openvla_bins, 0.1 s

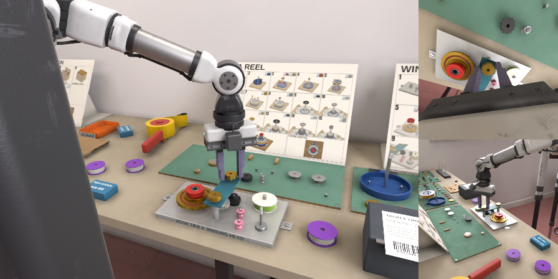R 50 78 702, 5 92 38, 98 -12 15, 33. Base. Camera 411, -5 -92 -38

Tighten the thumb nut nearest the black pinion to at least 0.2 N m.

128 128 128 126 86 111 77 128 128 128
